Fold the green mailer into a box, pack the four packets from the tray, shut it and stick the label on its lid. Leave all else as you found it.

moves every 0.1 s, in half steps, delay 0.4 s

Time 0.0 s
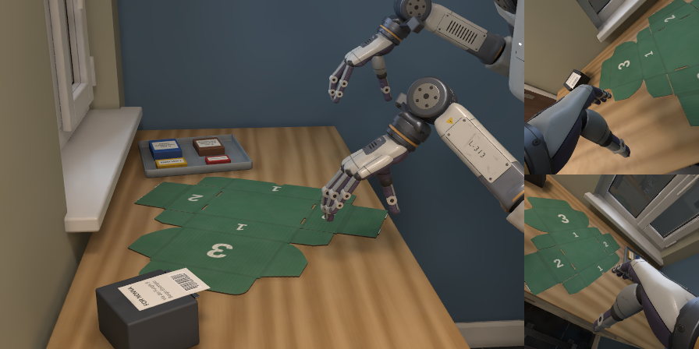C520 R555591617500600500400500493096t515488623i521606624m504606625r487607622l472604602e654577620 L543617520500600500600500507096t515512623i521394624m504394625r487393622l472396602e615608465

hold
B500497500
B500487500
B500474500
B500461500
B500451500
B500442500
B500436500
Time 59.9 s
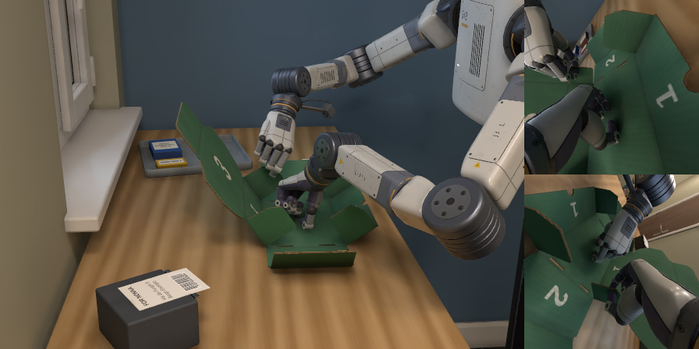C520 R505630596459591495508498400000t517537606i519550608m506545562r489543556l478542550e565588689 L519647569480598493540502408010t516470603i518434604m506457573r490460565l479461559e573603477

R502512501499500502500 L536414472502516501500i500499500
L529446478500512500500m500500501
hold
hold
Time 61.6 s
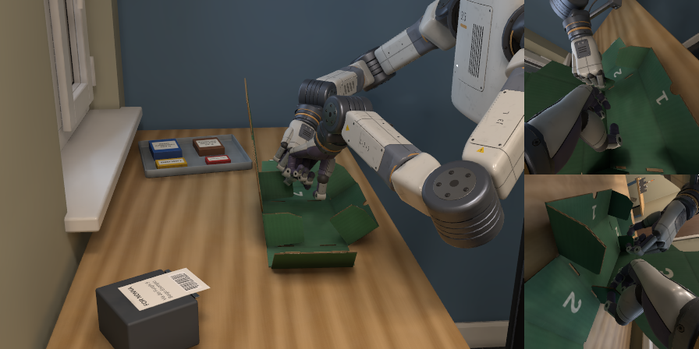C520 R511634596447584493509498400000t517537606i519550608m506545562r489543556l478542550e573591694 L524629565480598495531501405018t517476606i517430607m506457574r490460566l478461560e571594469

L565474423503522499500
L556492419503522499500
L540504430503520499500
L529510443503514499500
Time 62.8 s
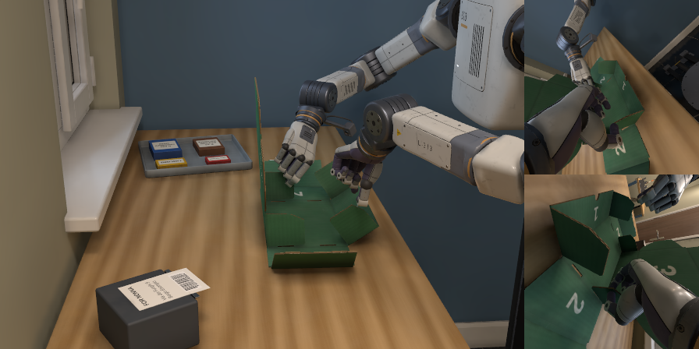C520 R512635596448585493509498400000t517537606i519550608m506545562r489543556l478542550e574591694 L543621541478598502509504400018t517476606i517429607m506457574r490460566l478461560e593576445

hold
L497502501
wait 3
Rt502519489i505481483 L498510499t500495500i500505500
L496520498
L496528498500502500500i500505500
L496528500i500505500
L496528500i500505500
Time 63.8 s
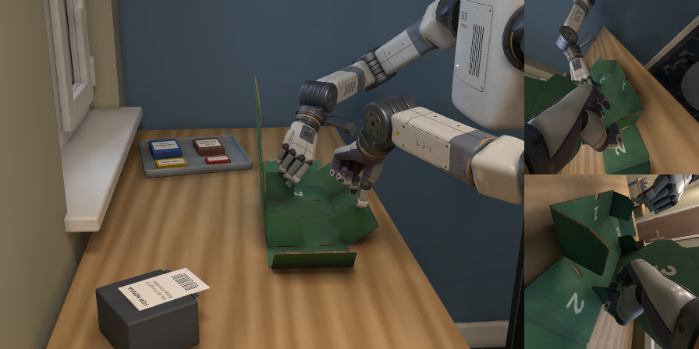C520 R512635596448585493509498400000t517537606i519550608m506545562r489543556l478542550e574591694 L543622541478598502509504400018t517476606i517429607m506457574r490460566l478461560e593576445

L496526500501502498500t501498500i501505500
L496518498t501497500i501505500
Lt500496500i500505500
Lt500496500i500505500
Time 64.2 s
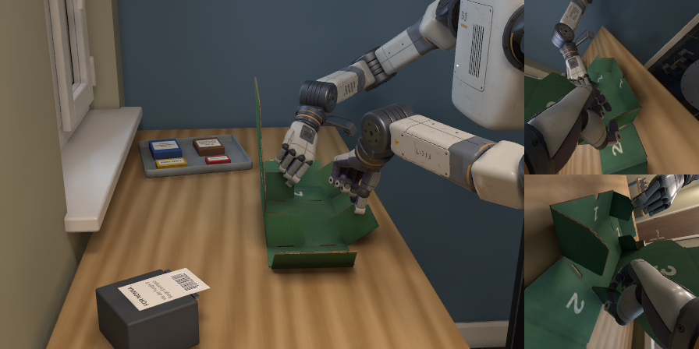C520 R512635596448585493509498400000t517537606i519550608m506545562r489543556l478542550e574591694 L542626541478598502508504400010t517471606i518436608m506457574r490460566l478461560e594578445

Lt500497500i501505500
Lt500497500i501505500
Lt500497500i501504500
Lt500499499i500501499
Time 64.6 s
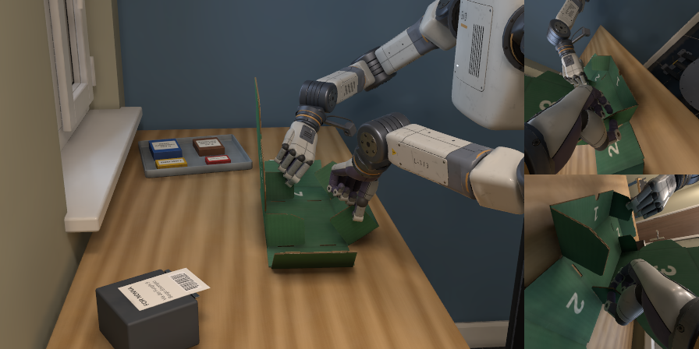C520 R512635596448585493509498400000t517537606i519550608m506545562r489543556l478542550e574591694 L542630541479598503507504400005t518469607i519441608m506457574r490460566l478461560e594579446

Lt501493495i501506495m500500498r500500498l501500498
Lt502486491i503512491m500500497r500500497
Lt502482488i503515488m500500497r500500497l501500497
Li503515489m500500497r500500497
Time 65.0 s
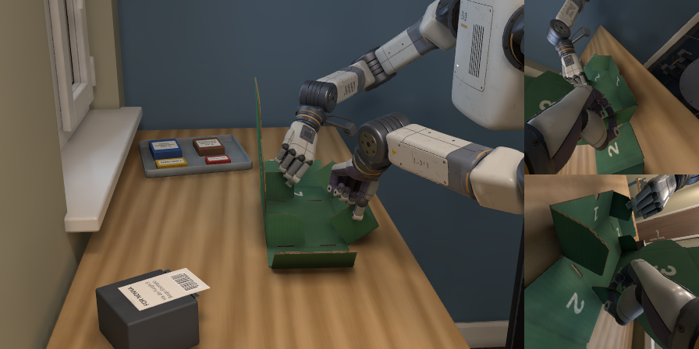C520 R512635596448585493509498400000t517537606i519550608m506545562r489543556l478542550e574591694 L542630541479598503507504400000t518465607i520448608m506457574r490460566l478461560e594579446

L496500500t503480488i504517488m500500497r500500497l500500498
L480504500502500494500t502481488m500500497r500500497l500500498
L464508498507498488500m500500497r500500497l500500498
L452516495510498481500m500500497r500500497l500499498
L448522493514500478500
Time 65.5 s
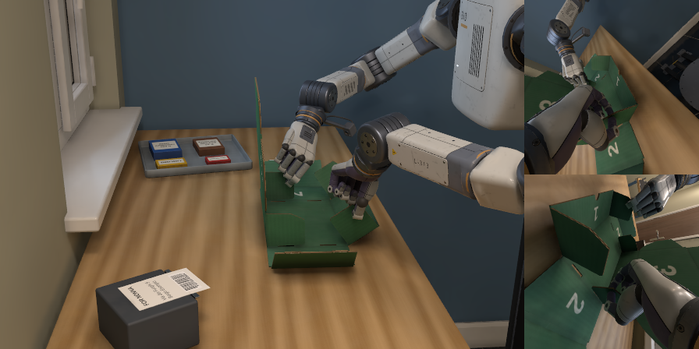C520 R512635596448585493509498400000t517537606i519550608m506545562r489543556l478542550e574591694 L542630541479598503507504400000t518463606i520449606m506456571r490460562l479460556e594579446

Ri505481482 L450528494518502477500m500500497r500499498l500499498
L454530496521502476500
L463532495521502476500m500500497l500499498
L469534496521504476500m500499498r499499499
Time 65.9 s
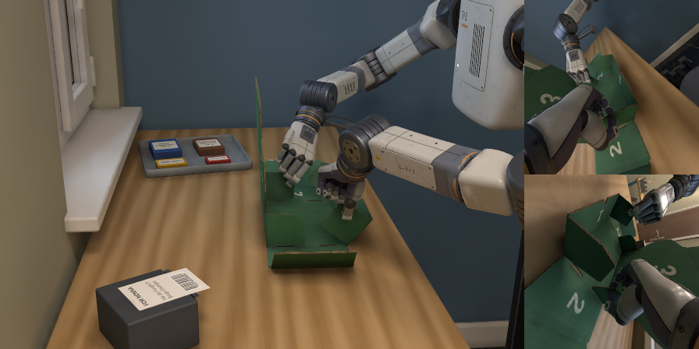C520 R512635597448585494509498400000t517537606i519550608m506545562r489543556l478542550e574591694 L536630541487599508508509401000t518463606i519449607m506456567r490460559l479460554e591580447

L482534497517506475500
L492532499512508472500
L500524500505506478500i504518486r500498499
hold
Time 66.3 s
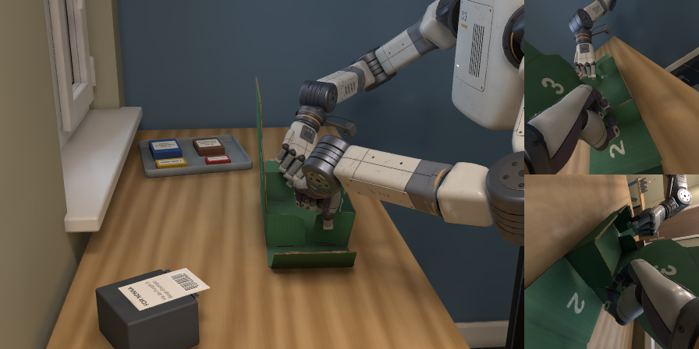C520 R512635597448585493509498400000t517537606i519550608m506545562r489543556l478542550e574591694 L528634541503598521509521403000t518463606i519449607m507456564r490459557l478459551e586584452

hold
hold
hold
Rt502514493i504484487
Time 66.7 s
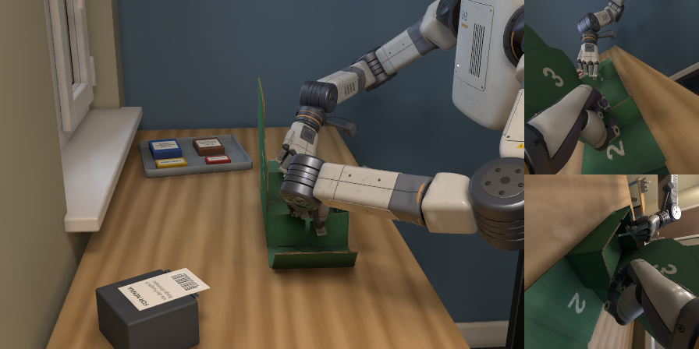C520 R512636597448585494509498400000t517537606i519550608m506545562r489543556l478542550e574591694 L527636541517595527509526404000t518463605i519449607m507455563r490458556l479458550e582588456

R496502500t500505498i501494496
Rt500499500i500501500
R498498499t500497500i500503501
R508480501t500495500i499505500
R520462504501500498500t499489499i498517499m500499505r500498504l500498504
R525456513497500486500t500491500i498514499m500498507l500499503
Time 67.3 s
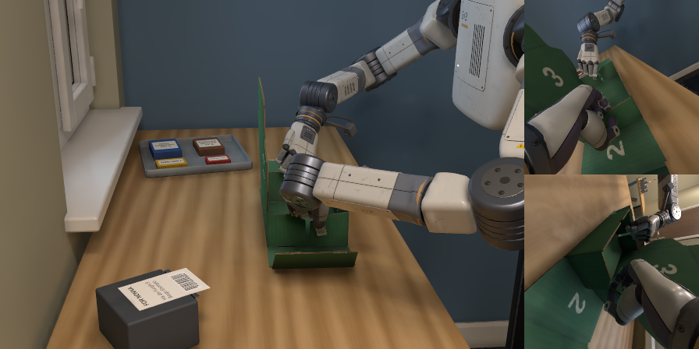C520 R512636597448585494509498400000t517536606i519550608m506545562r489543556l478542550e574591694 L527636541517595527508526404000t518463605i519449607m507455563r490457556l479458550e582588457

R520460524492498473500t500497500m500500506r500498506l501498505
R511466540490498463500i500501500m500500506l501499503
R508472553488496462500m500500505r500500504
R505484565485496470500l500500502
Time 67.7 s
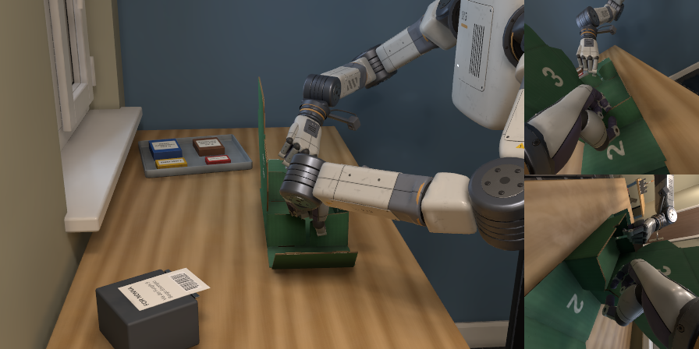C520 R515631597449586494509498400011t517528606i518563608m506544565r490542558l478541553e574589695 L527636541517595527508526404000t518463605i519449607m507455563r490457556l479458550e582588456

R502496577479494478500r500500502
R500512593475494483500m500500501r500500502l500500502
R496520607469492485500
R495532600467492490500r500499501l501500501
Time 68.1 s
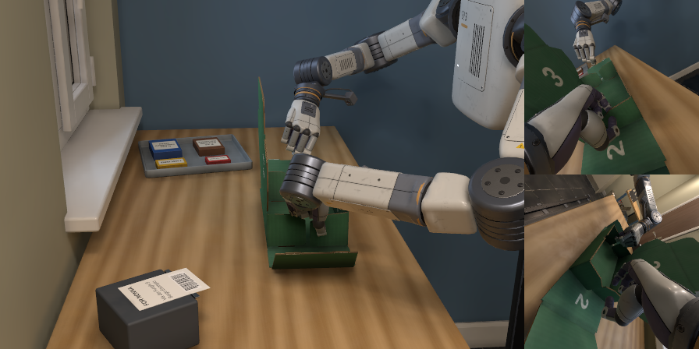C520 R519625606469594486509489401013t517527606i517566607m506543573r490541563l478539556e575581701 L527636541517595527508526404000t518463605i519449607m507455563r490457556l479458550e582588456

R493542579467492497500l501500501
R494552541474494500500
R495556511481496503500
R499548482
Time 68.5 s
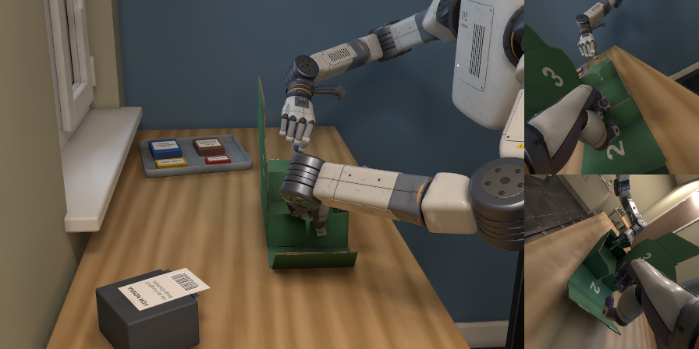C520 R520626621479594471511473404013t517527606i517566607m506543574r490541565l478539558e586574708 L527636541517595527508526404000t518463605i519449607m507455563r490457556l479458550e582588456

R500534470497498501500
R499516476
R497508488
hold
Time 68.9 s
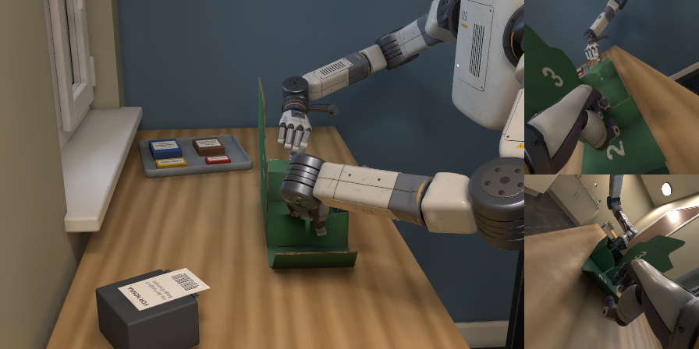C520 R520636631481586453515455412013t517527606i517566607m506543574r490540566l479539559e591579708 L527636541517595527508526404000t518463605i519449607m507455563r490457556l479458550e582588456

hold
hold
Rt500505500i500495500
R498500499
Ri500495500
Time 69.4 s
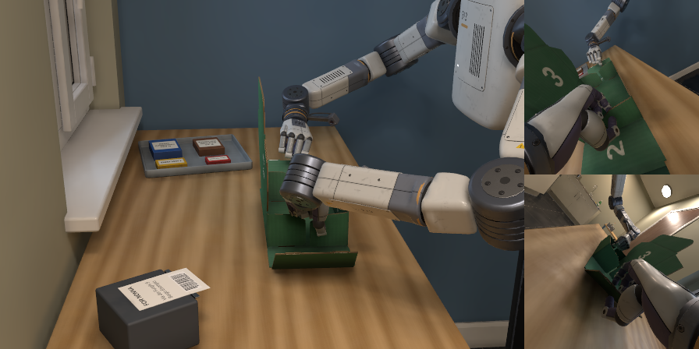C520 R520639627481586452516454412013t517527606i517566607m506543574r490540566l479539559e590583705 L527636541517595527508526404000t518463605i519449607m507455563r490457556l479458550e582588456

R496498498i500495500
Rt500501500i500495500
Rt500502500i500495500
R498500499500502500500t500503500i500495500
R497498497503502499500t501504500i501495500
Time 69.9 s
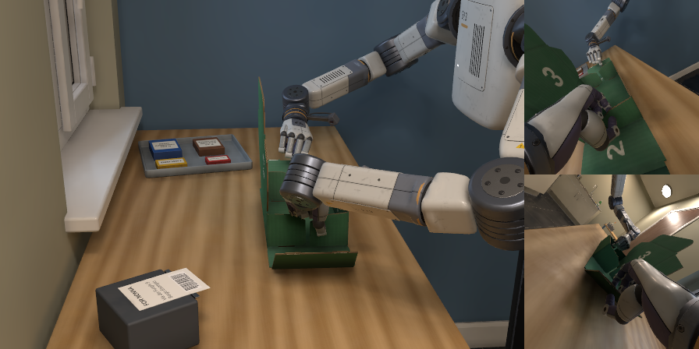C520 R520639627481586452516455412006t517532606i518562608m506543574r490540566l479539559e590583705 L527636541517595527508526404000t518463605i519449607m507455563r490457556l479458550e582588456

R498492484515504500500i501495500
R499484471530506502500t500501500i500499500
R500480465538510503500t500506496i501493495m500500499r500500499l500500499
R501482466540510502500t502513491i503487490m500500497r500500497l500500497e470464505
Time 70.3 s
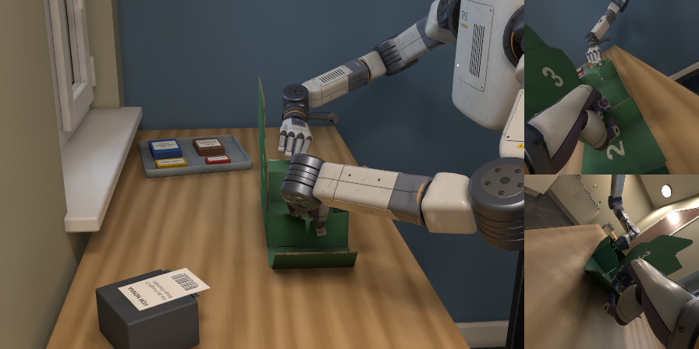C520 R520638627481586452515454412001t517534606i519556608m506543574r490540566l479539559e590583705 L527636541517595527508526404000t518463605i519449607m507455563r490457556l479458550e582588456

R500484470539510501500t503518488i504483487m500500497l501500497e464472498
R499486471539510501500m500500497r500500497
R499486471539510501500t502519489i504483488m500500497r500500497l501501498
R499484467539510501500m500500497l501501498
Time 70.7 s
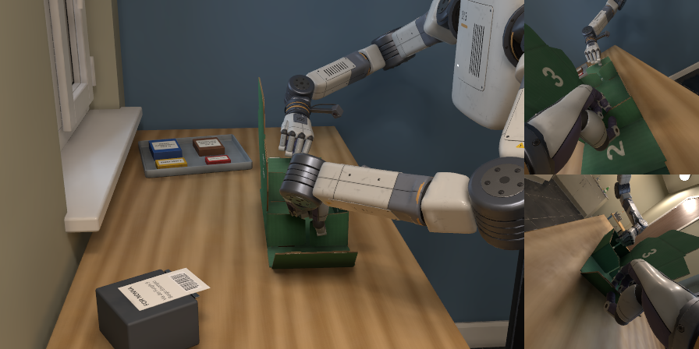C520 R520636623479592467512469406000t518536606i519552608m506543574r490540566l479539559e588579707 L527636541517595527508526404000t518463605i519449607m507455563r490457556l479458550e582588456

R499476462538510503500m500500497r500500497l500500498
R499468456532510502500m500500497l500500498
R499456441521506502500t503520487m500500497r500501497l500500498
R501450426
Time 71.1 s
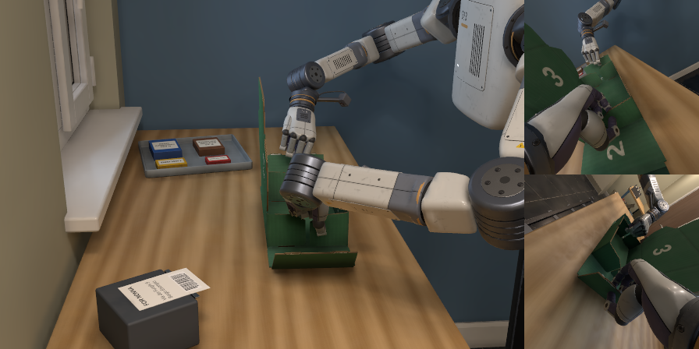C520 R520633619476597494506495400000t518537605i519551607m506544571r490540562l479540556e580575706 L527636541517595527508526404000t518463605i519449607m507455563r490457556l479458550e582588456

R502452414i504484486m500500497r500501498l500501498
R501462405
R501478411
R499492430i504483485m500499498r500502499l500501499
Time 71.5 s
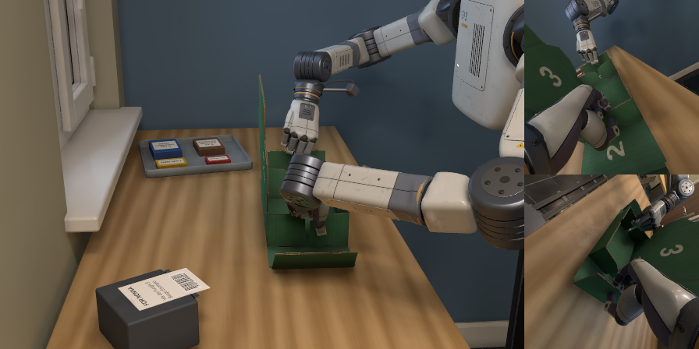C520 R521627612475596516500516401000t518536606i519550608m506546568r490540559l479540553e570578699 L527636541517595527508526404000t518463605i519449607m507455563r490457556l479458550e582588456

R500504459
hold
Rt504519489m500500499
R496506498
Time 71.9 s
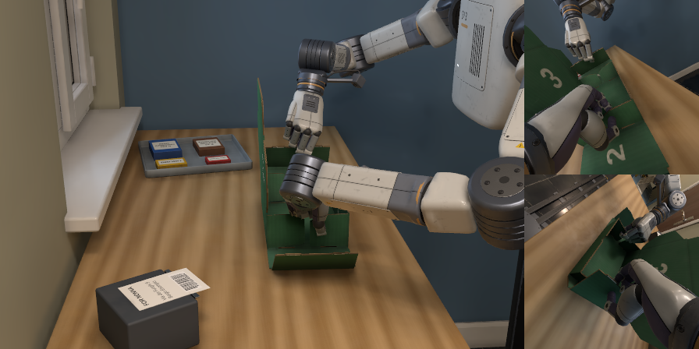C520 R521619596475595517500518402000t517537605i519551609m506546565r490541557l478541551e557581687 L527636541517595527508526404000t518463605i519448607m507455563r490457556l479458550e582588457

hold
R495502511495500496500t502510496i502490493
R493496536486498492500t499500500i500499500
R493490562479496489500t500498500i500502501
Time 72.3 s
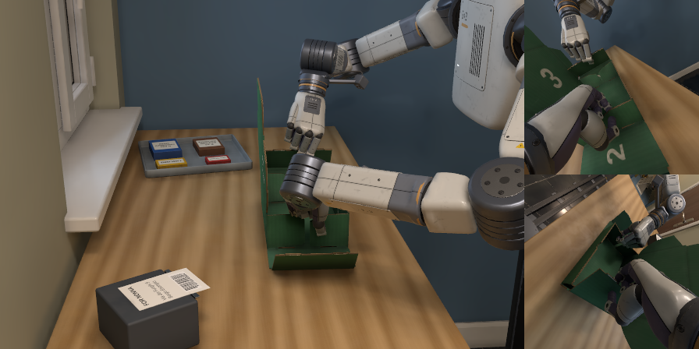C520 R521618591475595517500518402000t517537605i519551609m506545563r490543556l478542550e554583683 L527636541517595527508526404000t518463605i519448607m507455563r490457556l479458550e582588457

R491486579473494486500t500496500i500504500 L502520496
R490486589472494484500t500490500i499515499m500499503r500499502l500499501
R488488599468496482500t500489502i498514499m500499506r500497503l501498505
R487492607467496482500t500492502m500500506r500498506l500499504
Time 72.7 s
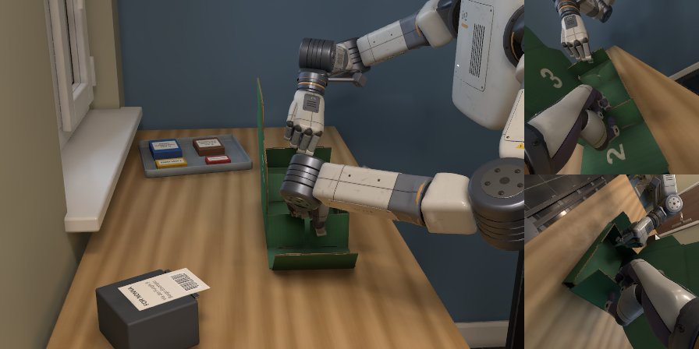C520 R521618594476596514501515401000t517536605i519552609m506545563r490543556l478542550e557582686 L527636541517595527508526404000t518463605i519448607m507455563r490457556l479458550e582588457

R486498609465496481500t500499500i499502499m500500506r500499504l501498504
R486510605464496483500t501503499m500499505l501499504
R488524599464498483500m500499504r500500502l501499504
R490532585469498485500r500500502l500500503e533496514
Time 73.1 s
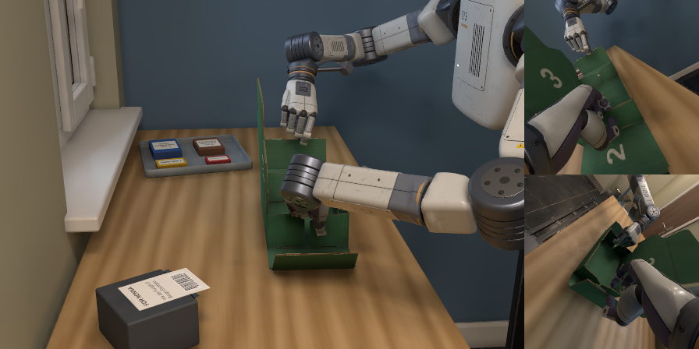C520 R521615610485599495505496400013t516527606i518564609m506544566r490541558l478541552e572576701 L527636541517595527508526404000t518463605i519449607m507455563r490457556l479458550e582588457

R492530564477498488500r500500502e517502505
R493522536485498494500m500500501r500500502e506504500
R496514516r500500502
hold
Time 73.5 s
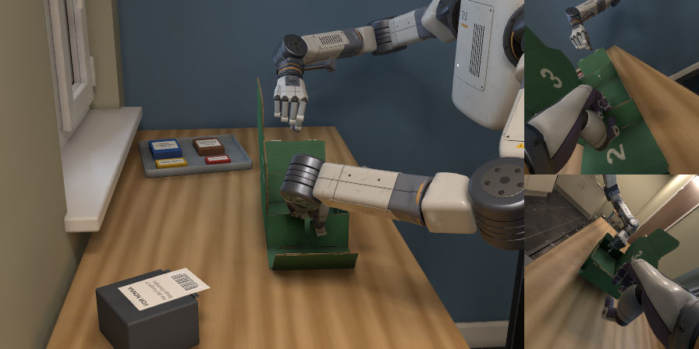C520 R520616630496596471505471404013t517527606i517566608m506543573r490540562l479539558e585571709 L527636541517595527508526404000t518463605i519449607m507455563r490457556l479458550e582588457

hold
hold
hold
hold
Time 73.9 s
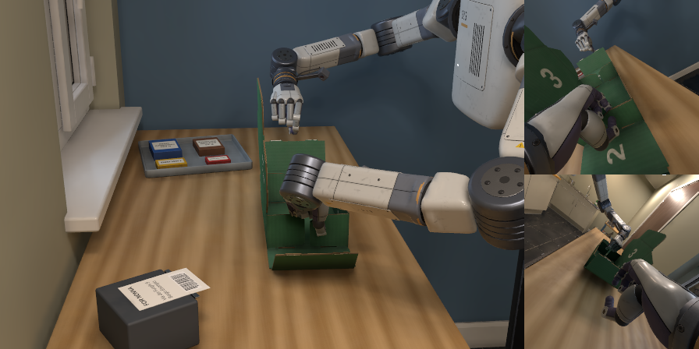C520 R519620639501591459504459409013t517527606i517566608m506543574r490540565l479539559e587571709 L527636541517595527508526404000t518463605i519449607m507455563r490457556l479458550e582588457

Rt500498504i500504506m499500504
Rt500487514i500516515m499505523
Rt500475517i502529516m499528543
Rt499469512i503529509m499552542
Rt499475503i506520501m501554524
Rt498487499i505509498m502532505
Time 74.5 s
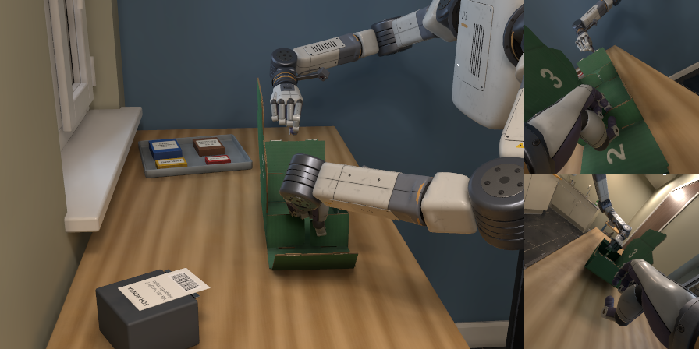C520 R519620639502592460504460409014t517527607i517568610m506543575r490540566l479539559e587571709 L527636541517595527508526404000t518463605i519448607m507455563r490457556l479458550e582588457

Rt498494499m501515500
hold
hold
hold
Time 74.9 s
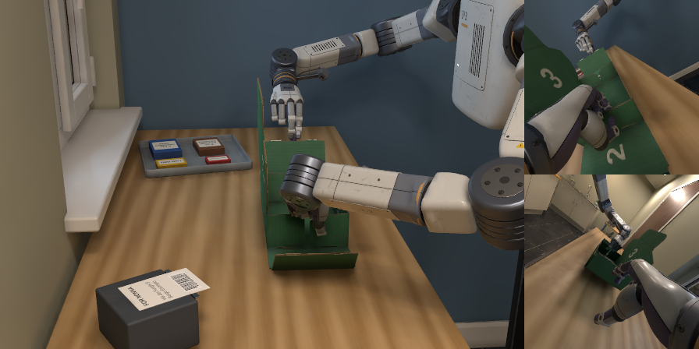C520 R519620639502592460504460408088t517494624i520603625m505591625r490540566l479539559e587571709 L527636541517595527508526404000t518463605i519448607m507455563r490457556l479458550e582588457

R498510480492500499500t500509501i500493500m500490500
R497518460486500498500t500516501i500490500m500488500
R499524445482500497500t500514501m500488500
R500520444481500499500t500511500i501491499m500488500
R501518442477500499500t500511500i501490500m500488500
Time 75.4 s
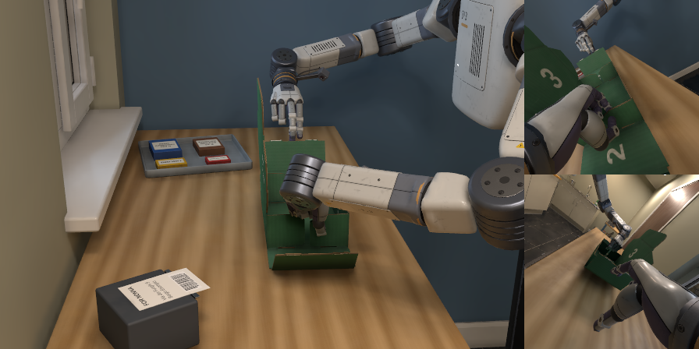C520 R519620639502592460504460408096t515488623i523602626m506606625r490540566l479539559e587571709 L527636541517595527508526404000t518463605i519449607m507455563r490457556l479458550e582588457

R501514442470500498500t500505500i500490500m500490500
R501508431464500498500t500504500i500495500
R501504420464500498500t500503500i500499500m500499500e493556465
R503504416468500498500t501516498i499494499m500494498r500500498l500500498e490554461
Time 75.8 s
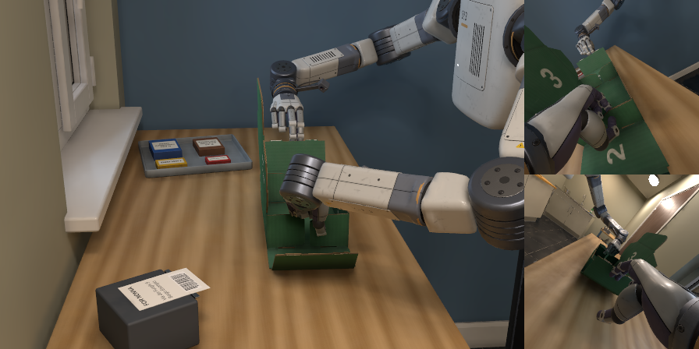C520 R519623629502587450504450413070t515505625i523590626m506590625r490540566l479539559e585578706 L527636541517595527508526404000t518463605i519449607m507455563r490457556l479458550e582588457

R501508420475500498500t502527495i499487498m500487497r500500497l501500497e495558456
R500510433483500499500t500497500i500501500m501501500r500500501l500500501e500556459
R500510444494500500500l500500502e499540467
R499508461504500500500i501509501m500507502
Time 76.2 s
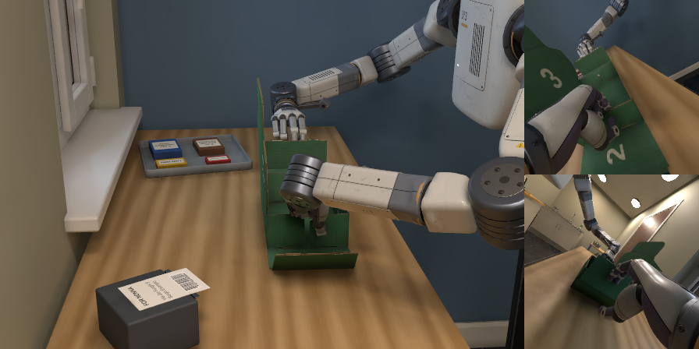C520 R520624618503576435503434425055t515511625i524581625m506581625r490540566l479539559e584588700 L527636541517595527508526404000t518463605i519449607m507455563r490457556l479458550e582588457

R500504470511500500500i500503500m500503501
R498498473513500501500i500500501m500502501
R499494471511500500500i500499500
R499492471517500501500
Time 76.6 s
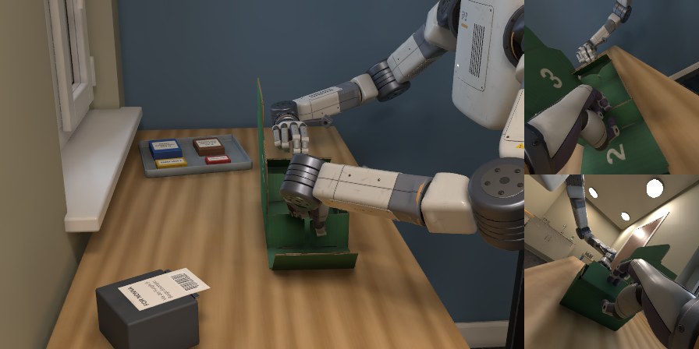C520 R520625602504564424503423436044t515519624i523578625m507578624r490540566l479539559e583598693 L527636541517595527508526404000t518463605i519449607m507455563r490457556l479458550e582588457

R498496473525502502500
R497500477534502501500
R498504480540500502500
R499508482543500501500
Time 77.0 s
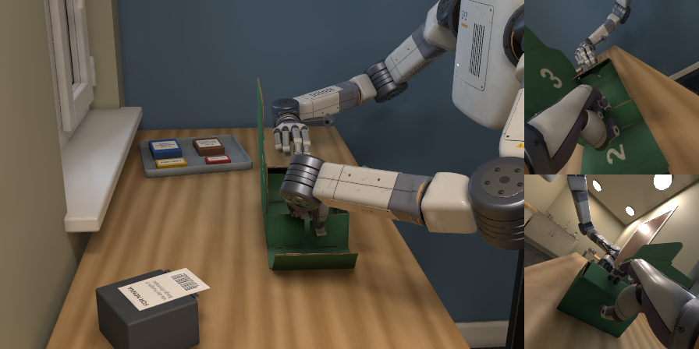C520 R521625597504569428503428431053t515513624i524581626m506581625r490540566l478539560e581598692 L527636541517595527508526404000t518463605i519449607m507455563r490457556l479458550e582588457

R499510482544500503500m500499500
R499514482544500503500e449460492
R497514481542500503500
R497512488528500501500m499500500
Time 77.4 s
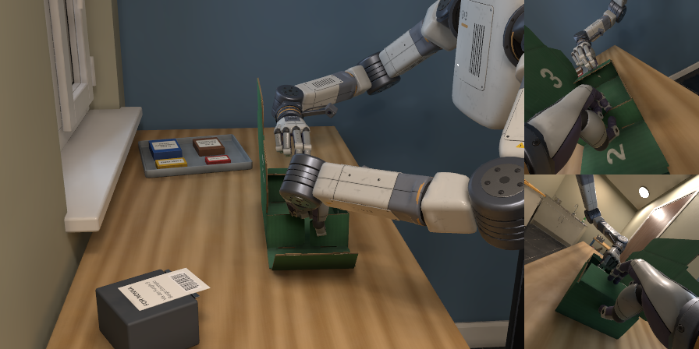C520 R521625593503583444503444417053t515513624i524581625m507581626r490540566l478539560e575592693 L527636541517595527508526404000t518463605i519449607m507455563r490457556l479458550e582588457

hold
hold
Rt500503500
Rm500499500
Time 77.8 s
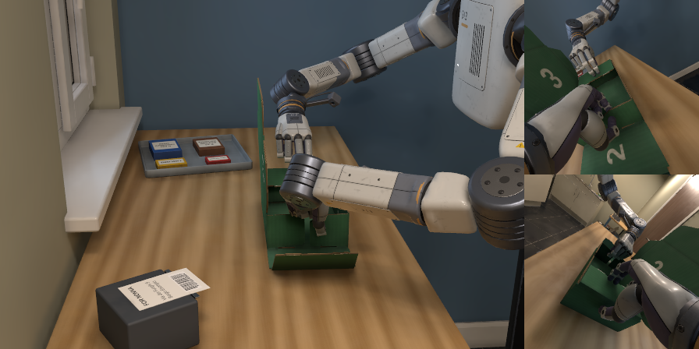C520 R521627591501595470504470405054t515512624i524581625m507581625r490540566l478539560e566585692 L527636541517595527508526404000t518463605i519449607m507455563r490457556l479458550e582588457

R498506495504500500500t500501500i500495500m501495500
R499512491513500499500
R499518491515500500500i500495500m501500500
R498522495513500499500t500501500i500495500m500502500
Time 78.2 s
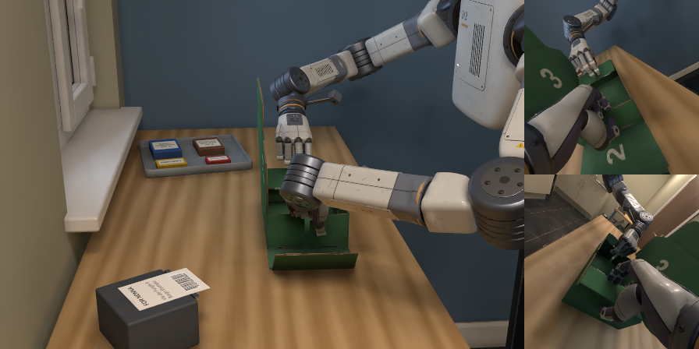C520 R521628591501597475504475403054t515512624i524581625m506581625r490540566l478539560e564584691 L527636541517595527508526404000t518463605i519449607m507455563r490457556l479458550e582588457

R497522501i500499500m500499500
R498520506500500500500t500509500i500498500m499494499r500500499l500500499
R497516507494500500500t500510500r500500498l500500498
R496510509492500499500i500497499m500496499
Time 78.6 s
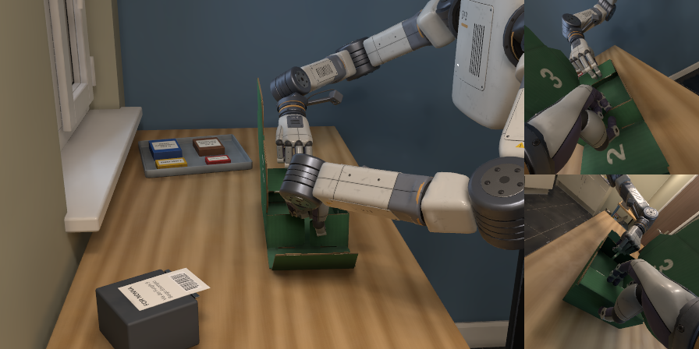C520 R521629590501598482504482402052t515510624i524576625m507578625r490540566l478539560e562583690 L527636541517595527508526404000t518463605i519449607m507455563r490457556l479458550e582588457

R497504507490500498500t501507499i500495499m500497499r500501498
R497502507489500500500t501507499i499494499m500496500l501501499
R497502507489500500500t501508499i499494499m500496500r500501498
R497502507489500500500t501510499i499494499m500496500l500500499
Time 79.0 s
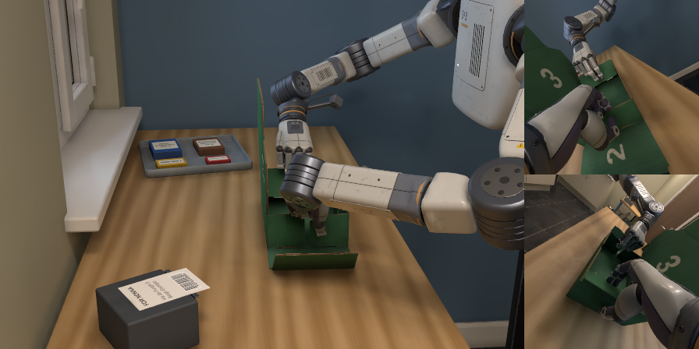C520 R521633591500599483504483402045t515515624i524573625m506575625r490540565l478539559e562584690 L527636541517595527508526404000t518463605i519449607m507455563r490457556l479458550e582588457

R496502505492500499500t501511499i500493499m500495499l500500499
R497502501t501511498i500493499m500494498l500500499
R497502497498500499500t501512498i499492499m500493498r500500499 L502518496500500496500
Rt501513498i499492499m500494499l500500499
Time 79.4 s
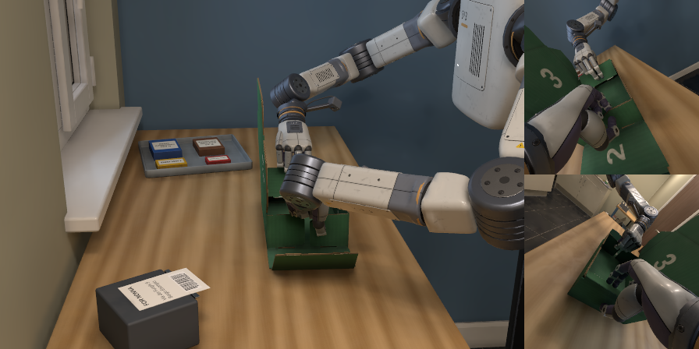C520 R521633593501597478504478403039t515517624i523571625m506572624r490541563l479540557e565585692 L527636541517595527508526404000t518463605i519449607m507455563r490457556l479458550e582588457

Rt501514497i499493498m500495499 L502516496
R499502497t501516496i500493498m500495499r499500499 L502514496500500496500
R498502499t501517496i500493498m500495499l500500499 L501510498
R498502499t501517496i499493499m500495499 L501508498501500498500
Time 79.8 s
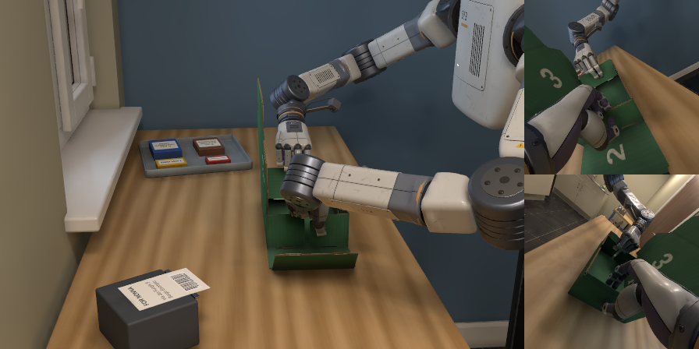C520 R521633594501596473504473404029t515522624i523566624m506566623r490541562l479540556e567585692 L527636541516595527508526404000t518463605i519449607m507455563r490457556l479458550e582588457

R497502501t501517496i499493499m500495499r500501499 L500506500
R498502504t501518495i499491498m499493498l501501499 L500504500
Rt501520494i499489497m499492497 L500502500
Rt501521493i498488496m499490496r500500499 L500502500500500500500
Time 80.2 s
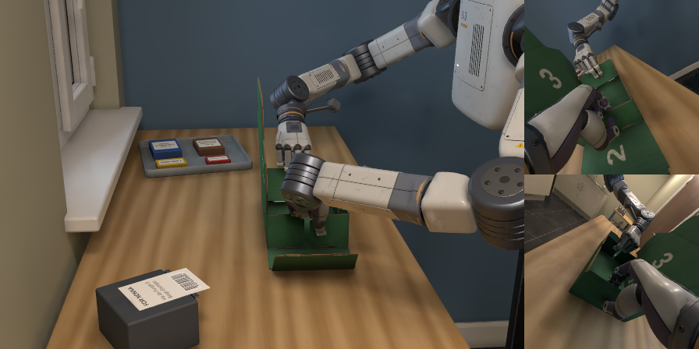C520 R521633594501596473504473404020t516527623i523561624m506562623r490541561l478540555e567586693 L527636541516595527508526404000t518463605i519449607m507455563r490457556l478458550e582588456

Rt502521493i498487496m500489496l500500499
Rt502523493i498486496m500489496r500500499 Lt502485491i503514489m500500499
Rt502524492i498486495m500488495 Lt502487493i503513491
Rt502526491i498485495m499487495r500501499 Lt502486492i503514490
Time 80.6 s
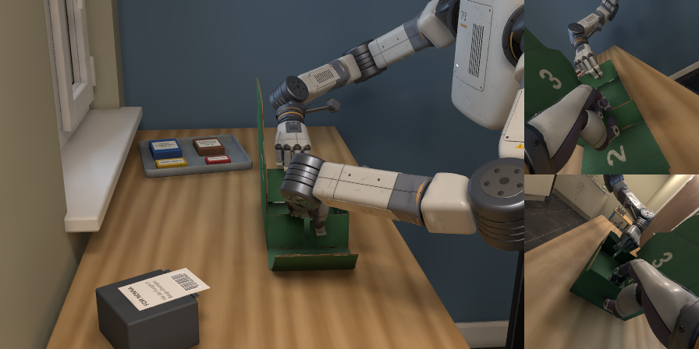C520 R521633594501596473504473404017t515529623i524561625m506561624r490542560l479541554e567585693 L527636541516595527508526404000t518463605i519449608m507455563r490457556l478458551e582588456

Rt502527490i498485494m499487494 Lt502484490i503515488
R502500501 Lt502482489i504517487
Rt503529488i497484493m499486493r500500499l500501499 Lt502481488i504518486m500500501
hold
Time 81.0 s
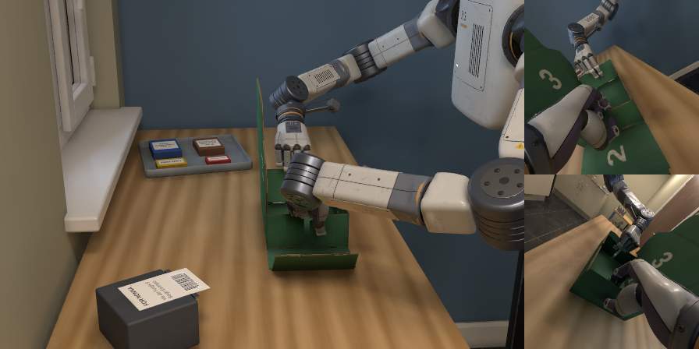C520 R521633594501596473504473404015t515530624i524560625m506560624r490542559l478541553e567585693 L527636541516595527508526404000t518463605i519449608m507455562r490457556l478458551e582588456

Rt503530488i496483493r500500499
Rt503531487m500485492
Rt503532486i496482492r500501499l500500499
Lt502485491i503514490
